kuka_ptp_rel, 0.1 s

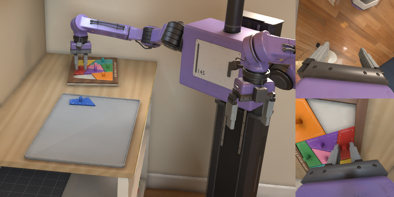R joints 122 129 76 78 -69 -120 115, 138 -758 834, 2 2 -100, 83 -56 0, 32. L joints 151 61 47 99 75 123 -133, 465 348 1092, 0 0 -100, -87 50 0, 94. Torso joints 689. Camera 1514 922 1685, -67 -61 -42, -69 73 5

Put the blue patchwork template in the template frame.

R: PTP_REL {A1 -1.04, A2 -0.06, A3 1.34, A4 0.70, A5 1.27, A6 -1.23, A7 1.06}
